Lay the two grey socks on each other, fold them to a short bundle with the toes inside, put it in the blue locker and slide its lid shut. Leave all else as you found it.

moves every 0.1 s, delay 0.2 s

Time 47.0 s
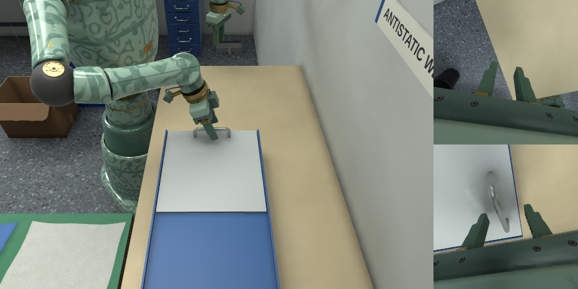C546 R496664418534594500500500600060e415599384 L501664545500600500450500413030e499592615

R485462498
R488469498
R493480499
R497491500
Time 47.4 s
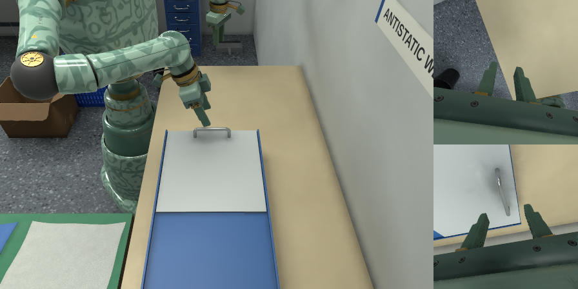C546 R491649418534594500500500600060e410592381 L501664545500600500450500413030e499592615

hold
hold
hold
R499500500
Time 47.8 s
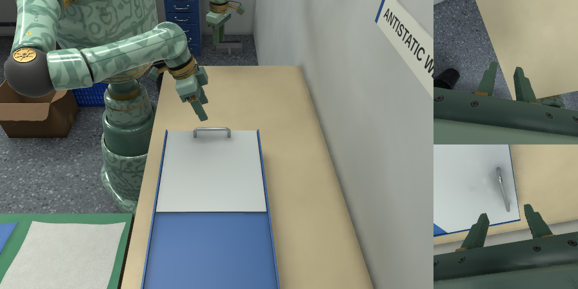C546 R490647418534594500500500600060e409591381 L501664545500600500450500413030e499592615

hold
hold
hold
hold
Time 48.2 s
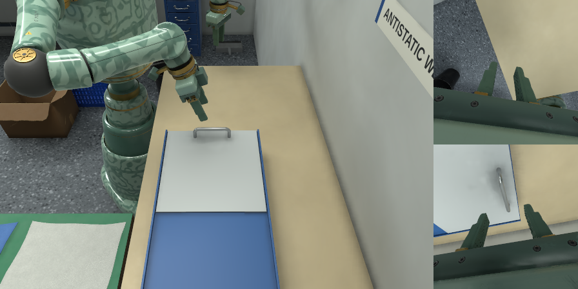C546 R490647418534594500500500600060e409591381 L501664545500600500450500413030e499592615

hold
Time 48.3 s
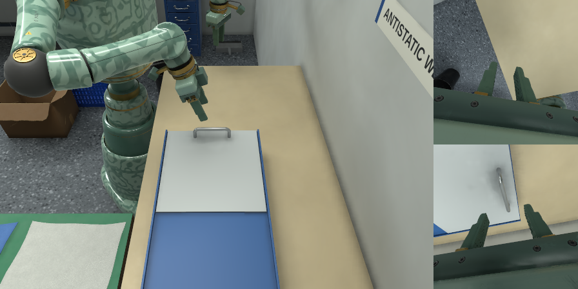C546 R490647418534594500500500600060e409591381 L501664545500600500450500413030e499592615

hold
hold
hold
hold
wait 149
done
